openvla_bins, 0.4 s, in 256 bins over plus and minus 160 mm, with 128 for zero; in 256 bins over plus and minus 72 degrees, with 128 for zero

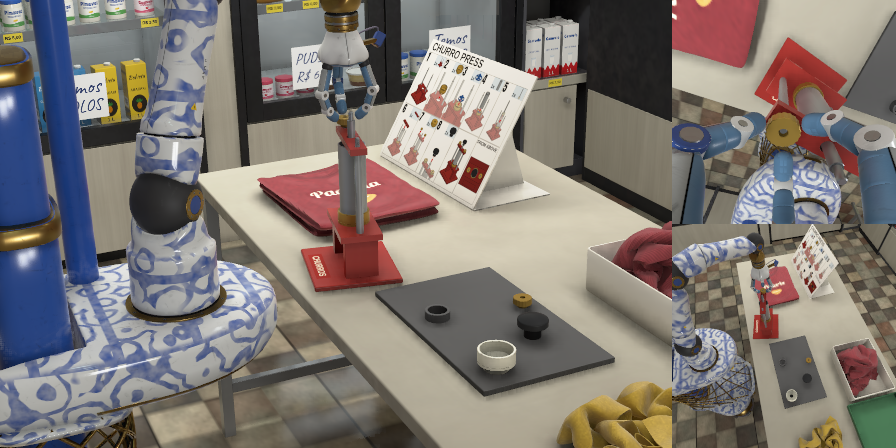R 17 -204 2014, 4 93 37, 22 35 -91, 36, tips 0 -26 146, 22 13 146, -23 12 146. Camera 851, -4 -93 -37

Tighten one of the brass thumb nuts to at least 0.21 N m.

128 128 128 124 52 98 68 128 127 128 129 128 129 128 128 128
